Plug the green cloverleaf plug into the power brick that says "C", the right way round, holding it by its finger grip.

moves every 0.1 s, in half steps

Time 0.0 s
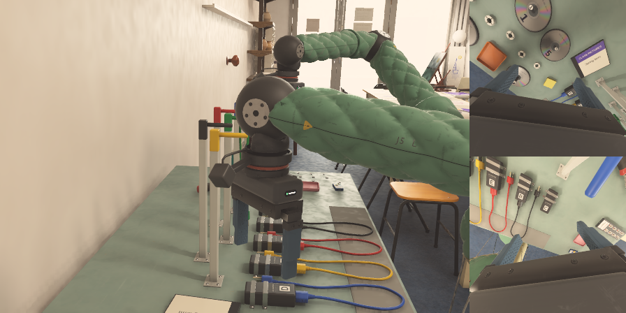C514 R539558582501600500448500585110e631499670 L512575400500600500447500585110e630538355

R504496499 L504496499500500500493
R504496499 L513498508499504504500
L530502520500508513481
L548504533498514520500
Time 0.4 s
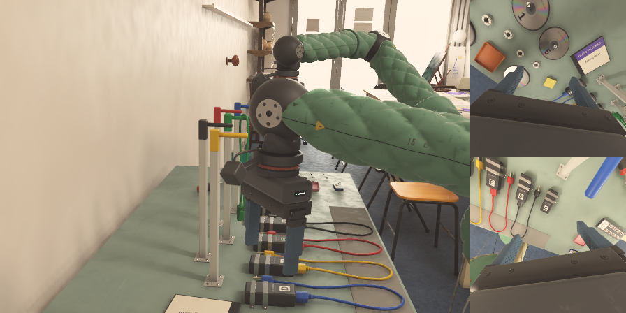C514 R539558582501600500447501585110e630499670 L516576402494600499451498587091e632539352

L560506543498518526489
L559508559497520528500e545514462
L553512571497522528494e533514472
L534512586499522528500e513516487
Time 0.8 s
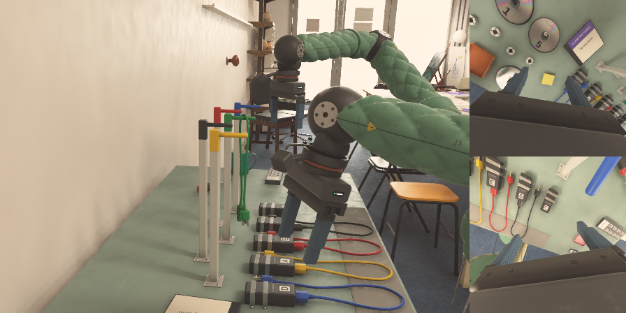C514 R539558582501600500448501585110e631499670 L527578416474597499466492594074e643541344

L517516598500520525495e489520504
R502498499 L502514602499518523500e470518518
L494514603499516521495e462514525
L490516606499516521500
